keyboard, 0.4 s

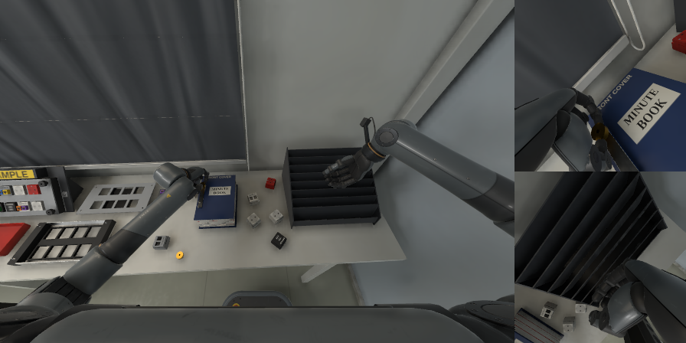R 249 470 374, -87 50 -3, 50 87 2, 13, tips 17 32 123, 25 62 125, 6 61 125, -14 62 121. L -243 622 432, 0 100 0, -18 0 -98, 9, tips 17 -28 107, 25 -62 108, 6 -44 66, -13 -41 58. Base. Head 0 50. Camera 722, 0 77 64, 100 0 0

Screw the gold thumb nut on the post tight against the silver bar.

L> d3 w2 e43 j1 x9 middle 0 -1 -2
